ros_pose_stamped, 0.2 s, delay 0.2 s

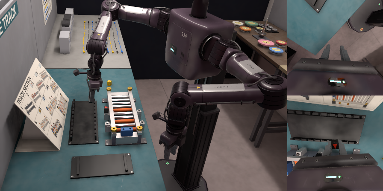R 506 -181 109, 13 -2 -99, -15 -99 0, 21. L 355 348 137, 0 0 -100, -94 -34 0, 33. Base. Camera 862 966 898, -43 -73 -53, -89 46 8
right_pose: {position: {x: 0.5065, y: -0.1812, z: 0.1092}, orientation: {x: 0.995, y: -0.075, z: 0.064, w: 0.006}}
right_gripper: {position: 0.0211}
left_pose: {position: {x: 0.3551, y: 0.3484, z: 0.1374}, orientation: {x: -0.820, y: 0.572, z: -0.002, w: 0.002}}
left_gripper: {position: 0.0327}
base: {forward: 0.0000, left: 0.0000, turn_left: 0.000}

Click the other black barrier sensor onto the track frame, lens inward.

right_pose: {position: {x: 0.4909, y: -0.0710, z: 0.1325}, orientation: {x: 0.991, y: -0.121, z: 0.062, w: 0.008}}
right_gripper: {position: 0.0000}
left_pose: {position: {x: 0.3550, y: 0.3487, z: 0.1372}, orientation: {x: -0.820, y: 0.572, z: -0.001, w: 0.002}}
